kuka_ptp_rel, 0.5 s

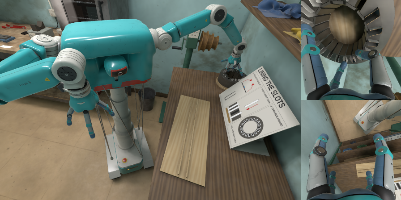R joints 84 43 -54 107 98 -107 -8, 401 -124 1185, 0 0 -100, 0 100 0, 126, tips 0 -73 123, 72 0 123, 0 72 123, -72 0 123. L joints 1 115 -81 68 -26 36 -147, 54 859 1004, -9 25 -97, 16 -95 -26, 33, tips 0 23 123, 96 0 108, 0 -23 123, -96 0 108. Torso joints 556. Base. Camera 767 -35 1605, -66 24 -71, 31 95 3

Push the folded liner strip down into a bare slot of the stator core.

L: PTP_REL {A1 0.19, A2 2.57, A3 2.85, A4 -4.05, A5 -3.27, A6 12.01, A7 0.70}
L: GRIP(33.4)
